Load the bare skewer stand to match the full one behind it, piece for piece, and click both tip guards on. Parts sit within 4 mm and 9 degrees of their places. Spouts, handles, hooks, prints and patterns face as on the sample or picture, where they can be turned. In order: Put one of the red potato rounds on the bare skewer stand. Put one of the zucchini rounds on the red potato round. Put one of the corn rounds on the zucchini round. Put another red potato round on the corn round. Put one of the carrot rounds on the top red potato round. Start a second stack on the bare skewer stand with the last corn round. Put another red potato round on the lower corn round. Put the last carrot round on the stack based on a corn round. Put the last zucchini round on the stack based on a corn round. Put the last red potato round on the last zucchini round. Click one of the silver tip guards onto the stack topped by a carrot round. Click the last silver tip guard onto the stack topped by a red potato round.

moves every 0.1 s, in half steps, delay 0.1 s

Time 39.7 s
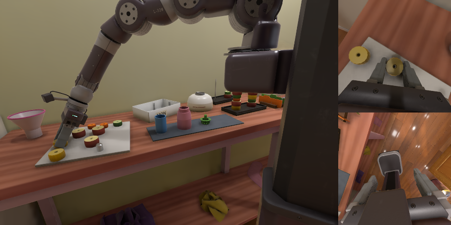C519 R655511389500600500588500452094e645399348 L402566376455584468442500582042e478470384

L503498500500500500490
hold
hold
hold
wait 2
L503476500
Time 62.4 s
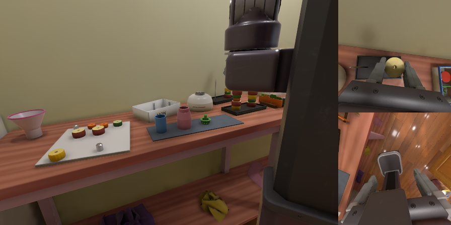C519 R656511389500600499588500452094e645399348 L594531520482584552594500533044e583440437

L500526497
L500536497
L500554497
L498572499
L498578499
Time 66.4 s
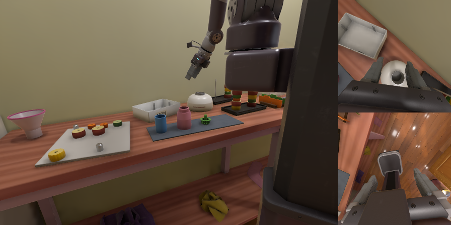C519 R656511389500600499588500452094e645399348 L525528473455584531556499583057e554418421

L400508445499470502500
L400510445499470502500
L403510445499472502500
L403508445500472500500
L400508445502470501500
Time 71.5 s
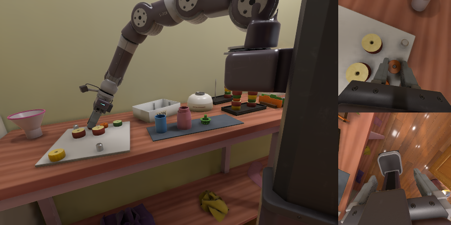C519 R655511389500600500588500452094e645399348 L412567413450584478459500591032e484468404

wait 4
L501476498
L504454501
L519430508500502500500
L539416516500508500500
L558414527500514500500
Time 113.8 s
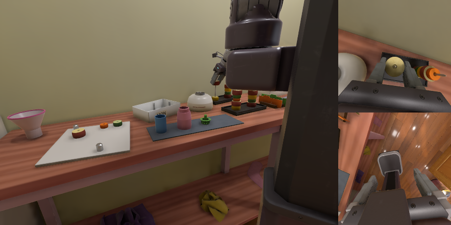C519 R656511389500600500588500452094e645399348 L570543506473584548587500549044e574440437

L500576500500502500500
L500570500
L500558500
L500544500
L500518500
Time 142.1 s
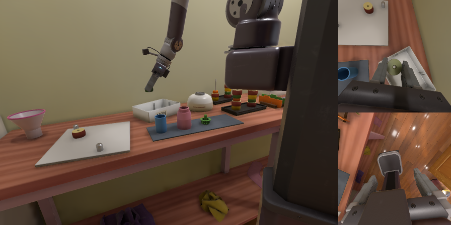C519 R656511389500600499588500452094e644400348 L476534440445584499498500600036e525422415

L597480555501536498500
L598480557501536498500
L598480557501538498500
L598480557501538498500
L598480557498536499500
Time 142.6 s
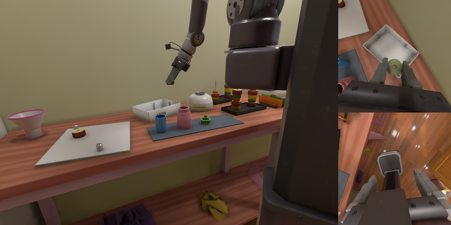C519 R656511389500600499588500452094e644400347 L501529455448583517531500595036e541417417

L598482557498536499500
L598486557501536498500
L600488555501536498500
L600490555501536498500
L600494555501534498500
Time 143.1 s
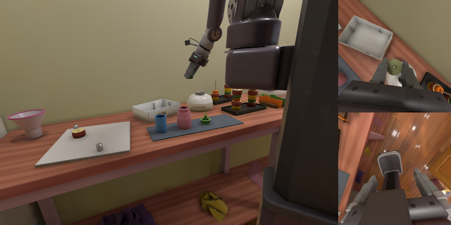C519 R656511389500600499588500452094e644400347 L527525470456584532559500581036e554415418

L601500556500534500500
L601502556500532500500
L600504555501530498500
L600506555501528498500
L598506554501524498500
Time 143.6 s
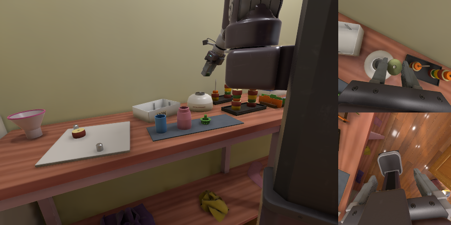C519 R656511389500600499588500452094e644400347 L553525485467584543579500561036e565418423

L591504550501520498500
L574502539501512498500
L553502527
L528502513
hold
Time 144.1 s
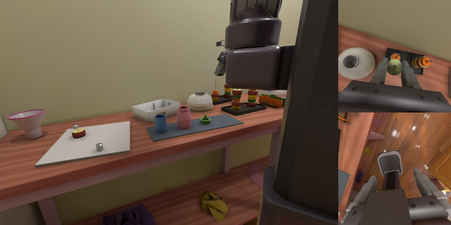C519 R656511389500600499588500452094e644400347 L573527496473584547587500549036e575423428

hold
hold
hold
L491498514
L483500530
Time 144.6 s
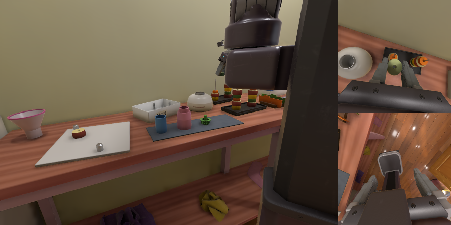C519 R656511389500600499588500452094e644400347 L574527497474584548587500549036e575424428

L477502538
L477504538
L483508525
L494512511
L499516502
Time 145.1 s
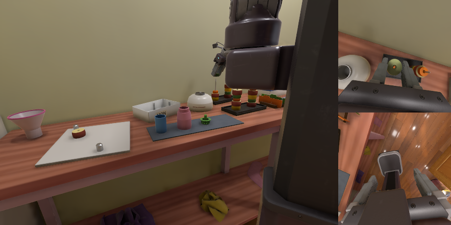C519 R656511389500600499588500452094e644400347 L570528505474584547587500549036e572428433

L501518498
L500522497
L500526497
L500540497
L500556500
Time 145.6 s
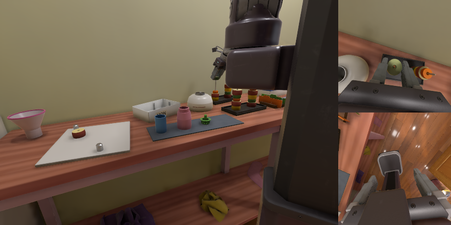C519 R656511389500600500588500452094e644400347 L569534506473584548587500549036e573432435

L500566500
L500566500
L500556500
L498542499
L500522497
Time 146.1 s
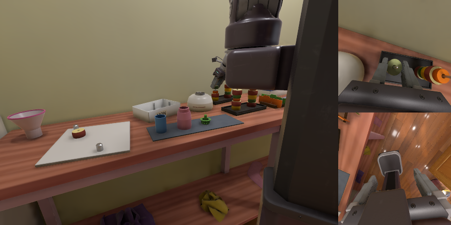C519 R656511389500600500588500452094e644400347 L569549506473584548587500549036e574443439

hold
L501504498
hold
L501504498500500500526
hold
hold
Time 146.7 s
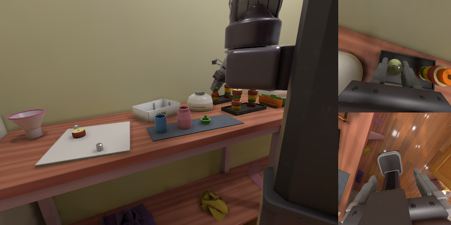C519 R656511389500600500588500452094e644400347 L569551506473584548587500549037e574446440

L498498499
L498492496
L502476491
L507458485
L512434476
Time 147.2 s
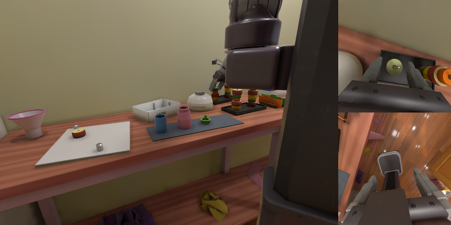C519 R656511389500600499588500452094e644400347 L570550506473584548587500549061e574444439

L514414470
L516400467498498499500
L510402462498496499500
L483418451499490502500
L453442441499482502500
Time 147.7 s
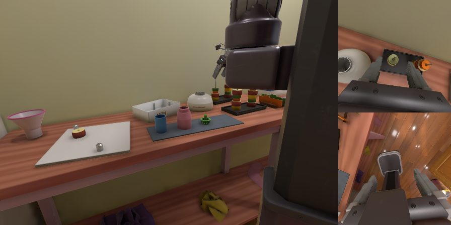C519 R656511389500600499588500452094e644400347 L573531500474584548587499550061e575425429

L425474440498478499500
L410498440498476499500
L403510442499476502500
L404512440499476502500
L404510440499474502500
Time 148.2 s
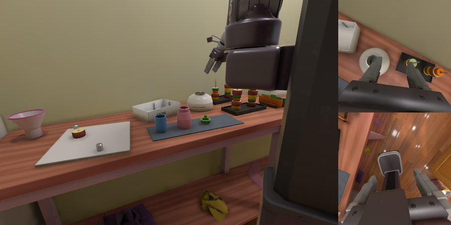C519 R656511389500600499588500452094e644400347 L554522484465584542576499565061e566416421

L405510439500474500500
L404510440500474500500
Re500502500 L404512440499472502500e457498496
L403512439499472502500e456500498
L404512438499470502500
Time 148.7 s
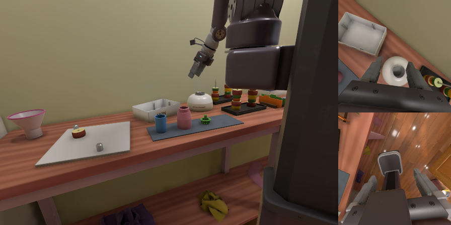C519 R656511389500600499588500452094e644400347 L529525469457584532559499581061e555415418

L404510438500470503500
L405508439500470503500
L405508439500470500500
L405510439500470500500
L405510439499470502500
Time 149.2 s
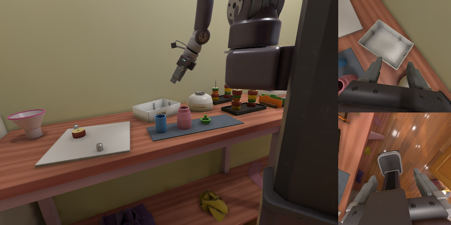C519 R656511389500600500588500452094e644400347 L504528454450584520536499593061e541416415

L405510439499470502500
L405510439500470503500
L407510437500470503500
L407508437499470502500
L405508439499470502500
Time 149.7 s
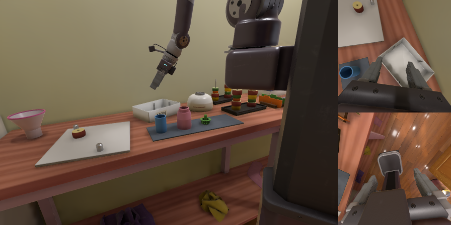C519 R656511389500600499588500452094e644400347 L482531440447584507513499599061e527419411

L405508439499472502500
L407508437499472502500
L408508439500472503500
L408508439500472503500
L407510440500474500500
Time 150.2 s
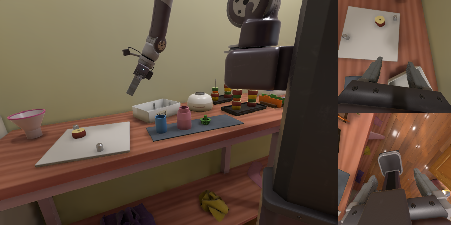C519 R655511389500600500588500452094e644400347 L454535423447584491484500599061e511424407

L409512441500474500500
L410518443499476502500
L413526442499476502500
L414536444500476503500
L418544446500478503500
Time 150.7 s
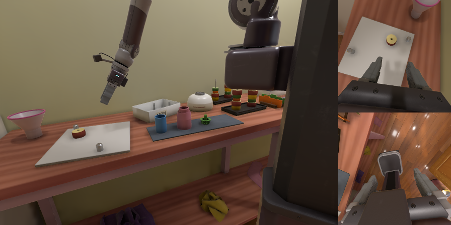C519 R655511389500600500588500452094e644400347 L430540408450584479462501592061e495434401

L424552451499480502500
L433556456500484500500
L447548467502490501500
L464534478500496503500
L482518488
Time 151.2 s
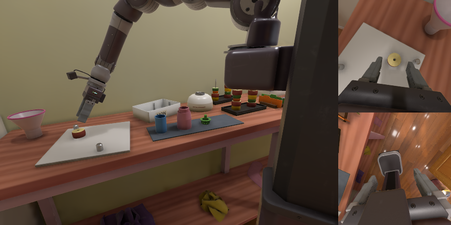C519 R655511389500600500588500452094e644400347 L412553397455585472447501585061e483453396

hold
hold
hold
hold
hold
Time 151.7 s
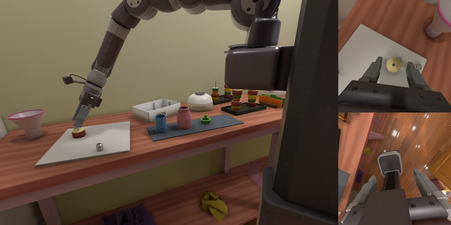C519 R655511389500600500588500452094e644400347 L409556395454584471447500585061e482457395

L498512499
L495524496
L494532495
L497534497
L501534498
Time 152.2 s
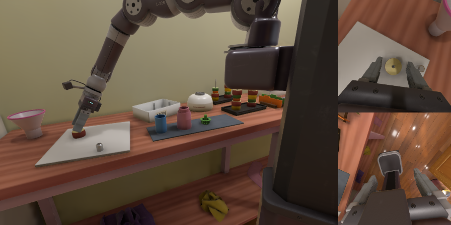C519 R655511389500600500588500452094e644400347 L408562395454584471447500585061e481462395

L501528498
L501514498
hold
L503498500
hold
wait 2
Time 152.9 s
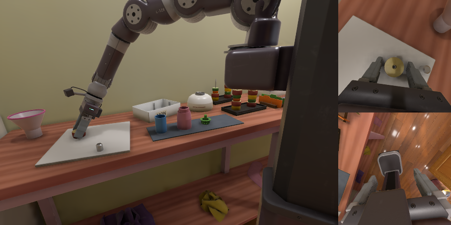C519 R655511389500600500588500452094e644400347 L408567395454584471447500585061e480468395

L503498500500500500460
L503498500500500500460
L503498500500500500460
L501498498502500501490
L501498498502500501490
L503498500500500500490
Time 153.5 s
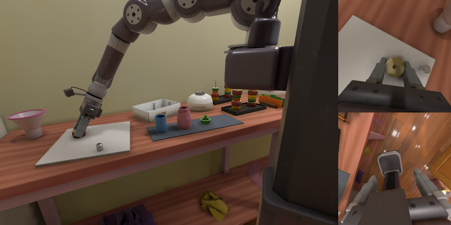C519 R655511389500600500588500452094e644400347 L408567395454584471447500585044e480468395

hold
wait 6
L503496500
hold
hold
hold
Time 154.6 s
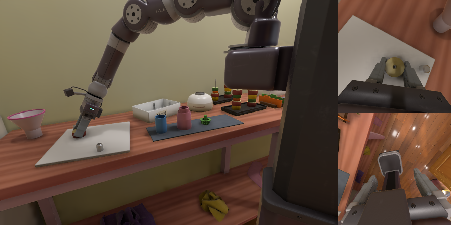C519 R655511389500600500588500452094e644400347 L408567395454584472447500585044e480467395

L503478500
L506454499
L519428508500504500500
L536416519500508500500
L554416531500514500500
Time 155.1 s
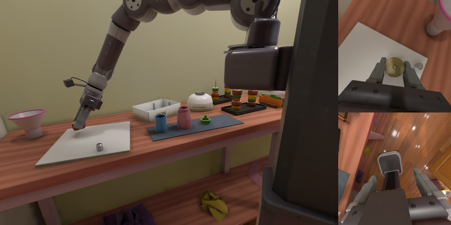C519 R655511389500600500588500452094e644400347 L409558395453584472449499586044e482459395

L568424543498518499500
L579434549498522499500
L585446551498524499500
L591460553501524498500
L593472557501526498500
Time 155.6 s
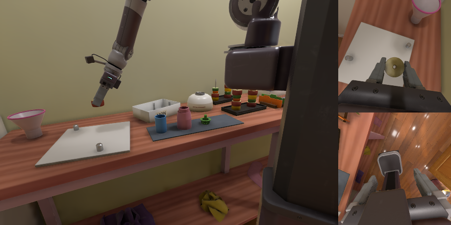C519 R655511389500600499588500452094e644400347 L429539408448583481466500594044e494435399

L596480560498528499500
L597484558498528499500
L596486560501528498500
L596488560501528498500
L599488559501530498500
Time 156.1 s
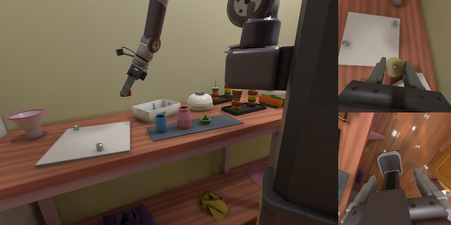C519 R655511389500600499588500452094e644400347 L453534423445584495490500600044e510425404

L599486559500532500500
L597486561498532499500
L597486561500532497500
L596488560501532498500
L597486558501532498500
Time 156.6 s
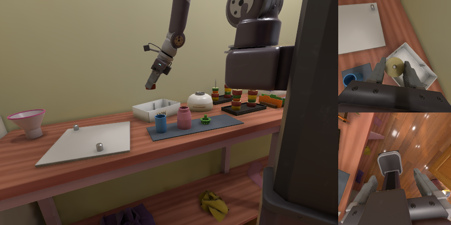C519 R656511389500600499588500452094e644400347 L479530439446584510518500598044e526419408

L599486559501532498500
L599484559501532498500
L600484561500532500500
L597486561500532500500
L597486561500530497500
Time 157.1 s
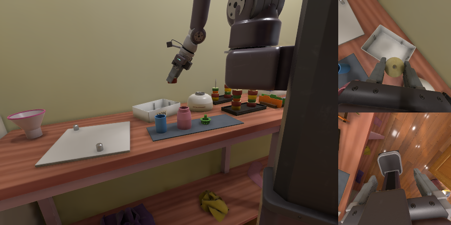C519 R656511389500600499588500452094e644400347 L501527453450583523542500591044e541416411

L599486559500530497500
L601488559501530498500
L600490561501530498500
L600494561501530498500
L601496559501530498500
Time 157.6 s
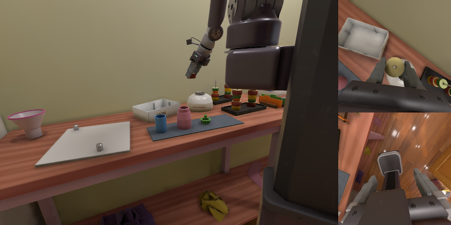C519 R656511389500600499588500452094e644400347 L529524470459584536567500575044e553414415

L600500558501528498500
L600502558501526498500
L599504559500524500500
L600504558500524500500
L598506557501522498500
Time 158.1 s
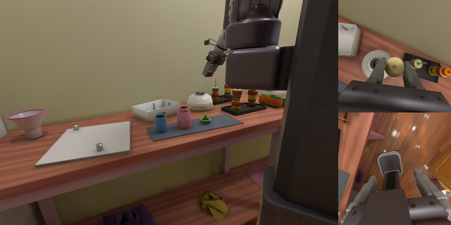C519 R656511389500600500588500452094e644400347 L555525486468584544582501558044e565418421

L591504553501518498500
L573502541
L554502528501504498500
L530500514
hold
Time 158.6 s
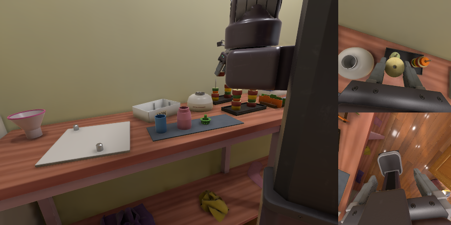C519 R656511389500600500588500452094e644400347 L573527496473584547587500549044e575423427

hold
hold
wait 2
L497498497
L497498497
hold
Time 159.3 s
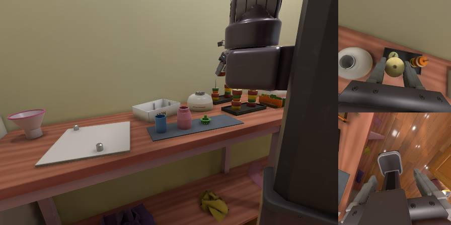C519 R656511389500600499588500452094e644400347 L574527497473584548587500549044e575424428

hold
L490500515
L481502533
L477504541
L479508535
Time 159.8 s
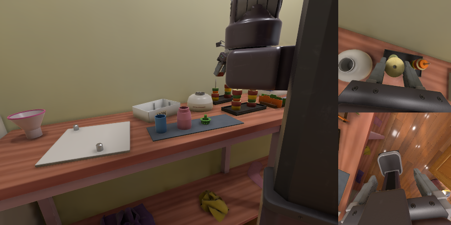C519 R656511389500600500588500452094e644400347 L573527499473584547587500549044e574426430

L486512520
L495516506
L500518500
L501522498
L500534497
